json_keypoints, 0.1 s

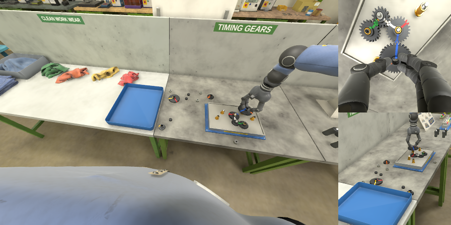R 763 -313 96, 1 -1 -100, 73 68 0, 15, tips 0 -19 176, 15 18 177, -15 19 178. Base. Camera 126 19 707, 54 21 -81, 35 -93 -1
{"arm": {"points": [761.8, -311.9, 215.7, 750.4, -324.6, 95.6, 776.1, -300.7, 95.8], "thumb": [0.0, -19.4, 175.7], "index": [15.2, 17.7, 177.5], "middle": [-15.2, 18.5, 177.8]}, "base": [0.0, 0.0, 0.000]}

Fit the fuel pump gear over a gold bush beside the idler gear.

{"arm": {"points": [760.7, -311.7, 208.4, 755.5, -319.4, 88.4, 770.1, -305.6, 88.5], "thumb": [0.0, 9.2, 161.2], "index": [15.2, -4.5, 167.8], "middle": [-15.2, -5.7, 167.6]}}
